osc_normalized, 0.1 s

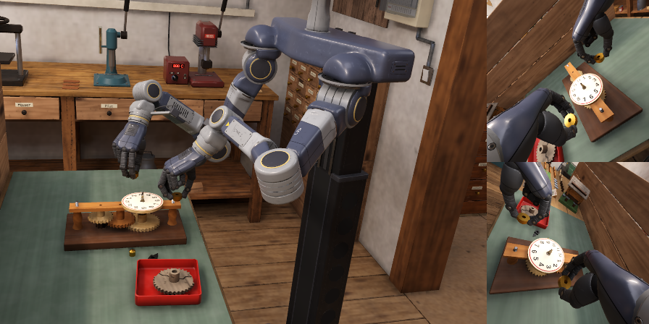R 487 -162 159, -1 -1 -100, 68 73 -1, 20, tips 15 30 124, 24 66 125, 6 64 125, -10 42 56, -22 42 51. L 417 11 161, 0 0 -100, -97 25 0, 21, tips 15 -30 124, 24 -65 125, 6 -66 125, -10 -41 57, -22 -41 52. Base. Camera 870 1187 777, -44 -81 -38, -89 45 9

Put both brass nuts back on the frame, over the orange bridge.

[0.126, 0.041, 0.000, 0.000, 0.002, 0.110, 0.89, 0.000, 0.000, 0.000, 0.000, 0.000, 0.000, 0.000, 0.000, 0.000, 0.000, 0.000, 0.000, 0.000, 0.000, 0.000, -0.018, -0.088, 0.001, -0.003, 0.001, 0.177, 0.87, 0.000, 0.000, 0.000, 0.000, 0.000, 0.000, 0.000, 0.000, 0.000, 0.002, -0.011, -0.004, 0.000, 0.000, 0.000, 0.000, 0.000, 0.000]
